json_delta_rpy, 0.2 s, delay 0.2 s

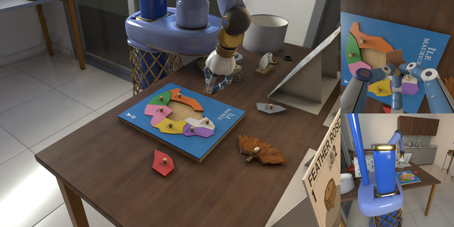R 360 -302 129, -27 11 -96, 92 -28 -29, 7, tips 0 -12 146, 10 6 146, -10 5 146. Base. Camera 759 -1016 602, -51 63 -58, 78 63 0

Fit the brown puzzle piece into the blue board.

{"arm": {"position": {"x": -4.0, "y": -8.8, "z": -23.4}, "rotation": {"roll": 0.0, "pitch": -0.1, "yaw": 0.5}, "grip": 0.00}}
